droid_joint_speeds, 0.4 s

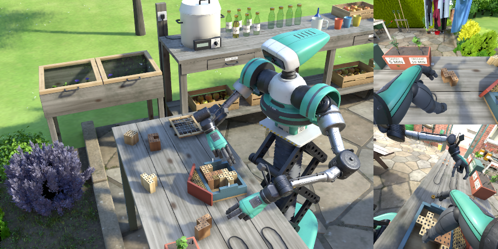R joints 50 14 -34 96 73 -96 -11, 432 29 180, -33 10 -94, 30 95 0, 96, tips 15 -12 123, 24 105 124, 6 106 125, -10 41 66, -21 39 60. L joints 46 55 -31 81 87 -56 16, 605 300 147, 1 -58 -81, -100 -1 -1, 73, tips 15 -2 124, 24 -90 125, 6 -91 125, -10 -40 66, -21 -39 60. Torso joints 278. Base. Camera 1414 1174 1263, -48 -71 -52, -82 57 -4

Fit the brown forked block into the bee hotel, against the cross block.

[0.00, 0.08, -0.01, 0.01, -0.18, 0.00, 0.37, 0.00, 0.000, 0.000, 0.000, 0.000, 0.000, 0.000, 0.000, 0.000, 0.000, 0.000, 0.000, 0.000, 0.000, 0.000, 0.000, 0.00, 0.00, 0.00, 0.00, 0.00, 0.00, 0.00, 0.23, 0.000, 0.000, 0.000, 0.000, 0.000, 0.000, 0.000, 0.000, 0.000, 0.000, 0.000, 0.000, 0.000, 0.000, 0.000, 0.000, 0.000, 0.000, 0.000]
